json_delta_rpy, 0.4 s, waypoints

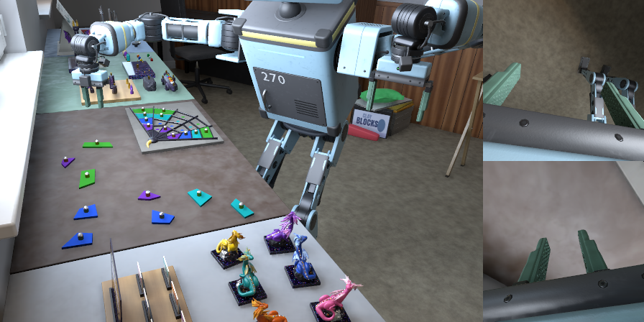R 484 -576 876, 0 0 -100, -40 92 0, 40. L 368 428 1050, 0 0 -100, 0 -100 0, 110. Base. Camera 1356 629 1388, -74 -48 -46, -56 83 3

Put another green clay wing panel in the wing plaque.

{"right": {"position": {"x": -0.4, "y": 0.9, "z": 0.2}, "rotation": {"roll": -0.1, "pitch": 0.0, "yaw": 0.0}}, "left": {"position": {"x": 0.4, "y": 0.9, "z": -0.6}, "rotation": {"roll": -0.1, "pitch": 0.1, "yaw": 0.0}}, "base": {"forward": 30.6, "left": 32.9, "turn_left": -1.9}}
